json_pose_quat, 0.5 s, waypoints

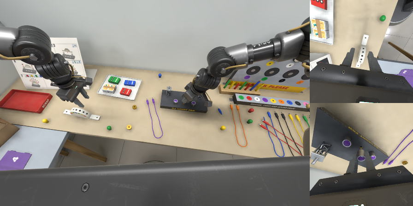R 492 -189 82, 20 17 -97, -64 77 0, 21. L 460 324 148, 0 0 -100, -97 24 0, 40. Base. Camera 120 -3 640, 54 -2 -84, -4 -100 0
{"right": {"position": [0.492, -0.189, 0.082], "rotation": [0.124, -0.337, 0.932, 0.044], "gripper": 0.021}, "left": {"position": [0.460, 0.324, 0.148], "rotation": [0.002, 0.617, -0.787, 0.000], "gripper": 0.040}, "base": [0.000, 0.000, 0.000]}

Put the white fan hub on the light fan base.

{"right": {"position": [0.492, -0.190, 0.082], "gripper": 0.001}, "left": {"position": [0.461, 0.402, 0.125], "rotation": [0.000, 0.617, -0.787, -0.001]}}
